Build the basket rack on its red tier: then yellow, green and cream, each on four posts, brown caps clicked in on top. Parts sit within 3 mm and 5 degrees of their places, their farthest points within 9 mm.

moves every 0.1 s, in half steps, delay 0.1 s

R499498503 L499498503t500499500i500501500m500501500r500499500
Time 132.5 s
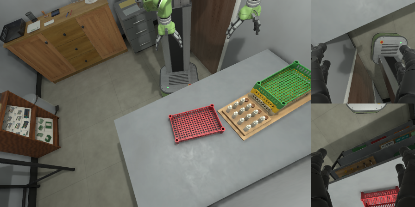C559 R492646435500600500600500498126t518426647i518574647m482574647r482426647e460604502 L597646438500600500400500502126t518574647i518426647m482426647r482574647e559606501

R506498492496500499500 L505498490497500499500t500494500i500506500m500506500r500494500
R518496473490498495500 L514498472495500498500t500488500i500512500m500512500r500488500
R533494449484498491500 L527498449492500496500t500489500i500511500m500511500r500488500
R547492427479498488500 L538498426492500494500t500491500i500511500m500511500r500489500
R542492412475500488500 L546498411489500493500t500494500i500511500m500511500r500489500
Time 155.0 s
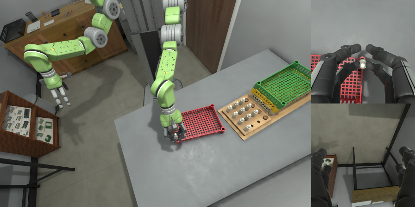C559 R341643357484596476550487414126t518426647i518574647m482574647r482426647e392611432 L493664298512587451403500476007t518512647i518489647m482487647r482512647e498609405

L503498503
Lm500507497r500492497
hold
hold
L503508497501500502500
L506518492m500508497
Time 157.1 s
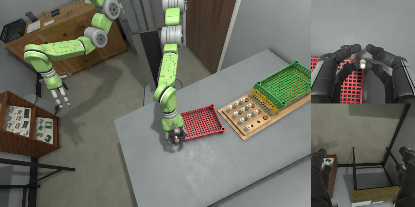C559 R341643357484596476550487414126t518426647i518574647m482574647r482426647e392611432 L494671296511587452403499476007t518512647i518489647m482488647r482512647e499610403

Lr500490497
hold
Lt500503500i500497500m500505498r500493497
L502504506t500508500i500492500m500498498r500499498
L502502506t500509500i500491500m500495498r500502498
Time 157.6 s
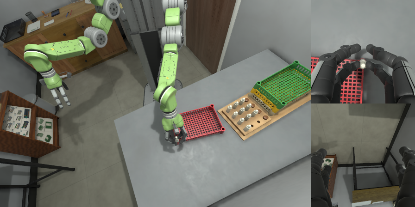C559 R341643357484596476550487414126t518426647i518574647m482574647r482426647e392611432 L494671296511587451403499476008t518512647i518488647m482488647r482512647e499610403

Lt500506500m500494499r500504498
Lm500494500r500505499
L503498501500500500500m500495501r500506501
L503494501r500505502
L505478502m500498501
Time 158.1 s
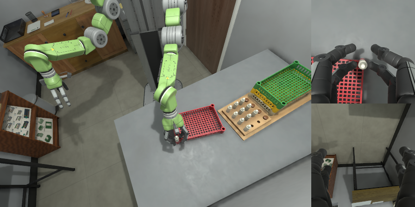C559 R341643357484596476550487414126t518426647i518574647m482574647r482426647e392611432 L494671297511587452403499476025t518521647i518479647m482480646r482518645e499610403

L512464504
L542462507
L576474512
L603486516
L611494517
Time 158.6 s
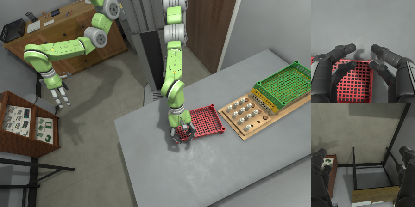C559 R341643357484596476550487414126t518426647i518574647m482574647r482426647e392611432 L502665298511587452403499476026t518521647i518479647m482479647r482520647e502609405

L613500516
L613502514
L613504514
L611504515
L611504517499500498500
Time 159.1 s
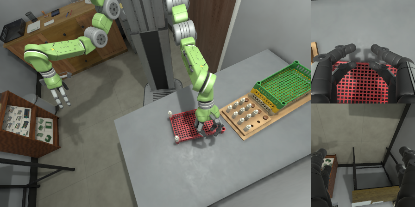C559 R341643357484596476550487414126t518426647i518574647m482574647r482426647e392611432 L533665302510587452403499476026t518521647i518479647m482479647r482520647e512611408

L611504517
L613504516
L613502516
L610506518
L604506515
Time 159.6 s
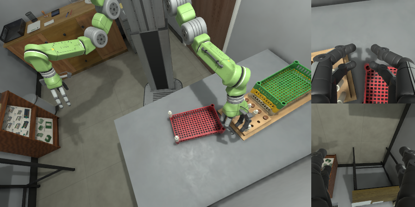C559 R341643357484596476550487414126t518426647i518574647m482574647r482426647e392611432 L562666306511587452403499477026t518521647i518479647m482479647r482520647e523609407

L591510513499498498500
L573512511
L550514510
L528514507
L510510505
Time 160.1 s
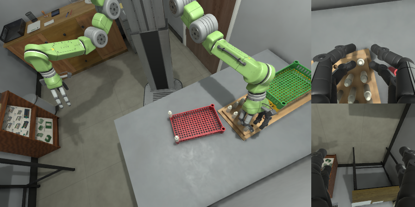C559 R341643357484596476550487414126t518426647i518574647m482574647r482426647e392611432 L581670308511587452403499476026t518521647i518479647m482479647r482520647e534606405

hold
hold
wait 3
L498498501
hold
hold
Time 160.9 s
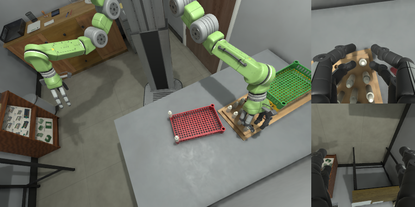C559 R341643357483596476550487414126t518426647i518574647m482574647r482426647e392611432 L582671308512587452403500476026t518521647i518479647m482479647r482520647e534606404

hold
L499514503t500495500i500505500m500505500r500495500
L499528503
L499534503t500495500i500505500m500505500r500495500
L501526502t500495500i500506500m500505500r500495500
Lt500499499i500502499m500502499r500498499
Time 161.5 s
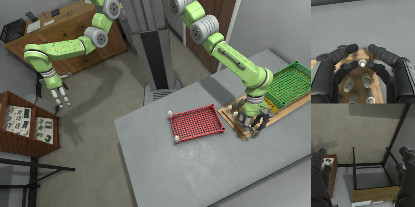C559 R341643357484596476550487414126t518426647i518574647m482574647r482426647e392611432 L582676308512587452403500476015t518516647i518484647m482484647r482515647e535607404

L499502503t500491497i500514495m500514495r500486495
Lt500498500i500502500m500502500r500498500
L499498503t500494498i500509496m500510496r500490496
Lt500487493i500519489m500524487r500476487
L501496502t500502501i500496502m500501500r500499500
